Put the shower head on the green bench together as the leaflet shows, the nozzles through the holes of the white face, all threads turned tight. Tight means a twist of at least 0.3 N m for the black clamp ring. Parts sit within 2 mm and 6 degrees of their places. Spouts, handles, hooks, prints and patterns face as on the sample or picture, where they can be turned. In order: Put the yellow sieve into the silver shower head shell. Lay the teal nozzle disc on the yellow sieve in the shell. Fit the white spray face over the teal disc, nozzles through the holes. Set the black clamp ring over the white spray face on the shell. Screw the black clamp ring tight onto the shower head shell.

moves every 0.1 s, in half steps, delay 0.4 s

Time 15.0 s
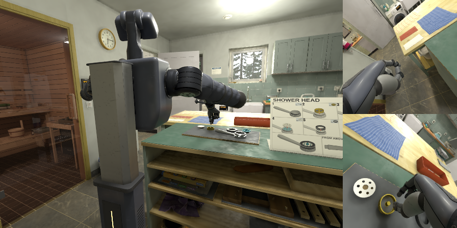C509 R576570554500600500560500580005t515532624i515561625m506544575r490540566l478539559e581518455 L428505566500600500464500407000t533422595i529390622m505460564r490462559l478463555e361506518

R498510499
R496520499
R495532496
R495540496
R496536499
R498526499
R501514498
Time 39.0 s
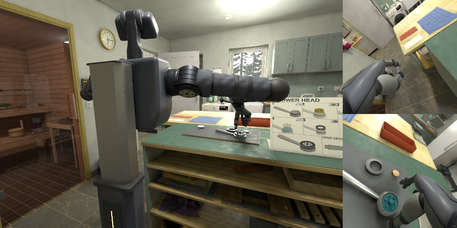C509 R608564499500600500578500562092t515488623i521602625m505588624r490540566l479539560e596506403 L428505566500600500464500407000t533422595i529390622m505460564r490462559l478463555e361506518

Rm500500498
Rt500512501i500495500
Rt500518501i500489500
Rt500516501
Rt500514500i500495498
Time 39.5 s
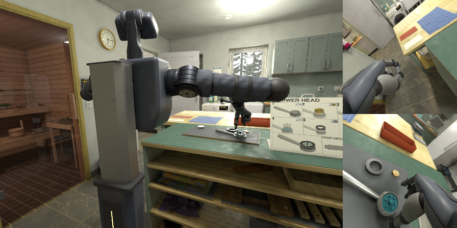C509 R608564499500600500578500562069t515488623i515601625m506543575r490540566l479539560e596506403 L428505566500600500464500407000t533422595i529390622m505460564r490462559l478463555e361506518

Rt500513500i500492499
Rt500512500i500487500
Rt500510500i500487500
Rt500509500i500488500
Rt500508500i500488500
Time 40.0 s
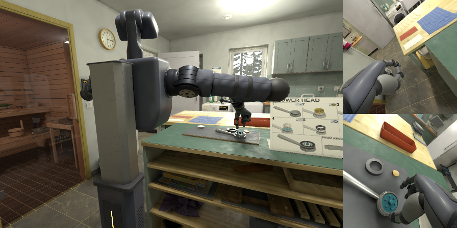C509 R608564499500600500578500562042t515509624i515589625m506544574r490540566l479539560e596506403 L428505566500600500464500407000t533422595i529390622m505460564r490462559l478463555e361506518

Rt500508500i500489500
Rt500503500i500498500
Rt500504499i500496499m500500499r500500499l500500499
Rt500503500i500496500m499500500r499500500l501500500
Ri500496500m500500501l501500500
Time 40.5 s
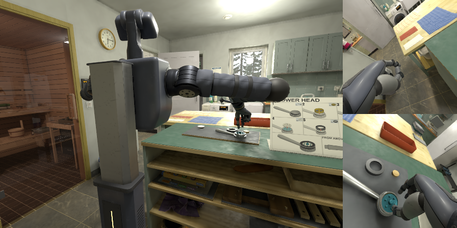C509 R608564499500600500578500562016t515525624i515569625m506544574r490540566l479539560e596506403 L428505566500600500464500407000t533422595i529390622m505460564r490462559l478463555e361506518

Rt500502501m500500501r500500501
Rt500503499i500497499m500500499r500500499
Rt500501500i499500500m500500499r501500500
Rt500503499i500498499
Rt500506499i501495499m500500497r500501498l500500498
